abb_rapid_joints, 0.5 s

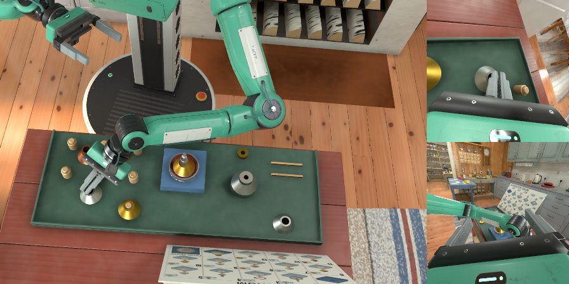R joints 78 45 -75 144 26 -32 -132, 409 38 317, 35 93 -7, 91 -32 25, 110. L joints 53 34 -62 105 -135 58 55, 661 50 47, 55 -47 -69, -28 -88 38, 4. Torso joints 564. Base. Camera 1094 403 1233, -48 -5 -88, -22 97 7
T_ROB_R: MoveAbsJ [77.6,45.0,-75.1,144.0,25.6,-31.8,-132.4], vmax, fine, tool0;
T_ROB_R: g_MoveTo 110.0;
T_ROB_L: MoveAbsJ [52.8,33.6,-61.7,104.9,-135.3,58.3,54.6], vmax, fine, tool0;
T_ROB_L: g_MoveTo 4.1;
Set_torso [564.1];
Set_base [0.0,0.0,0.0];

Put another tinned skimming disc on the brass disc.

T_ROB_L: MoveAbsJ [53.6,33.6,-61.3,105.5,-134.6,59.3,54.8], vmax, fine, tool0;
T_ROB_L: g_MoveTo 0.1;
Set_base [-0.2,0.0,0.0];
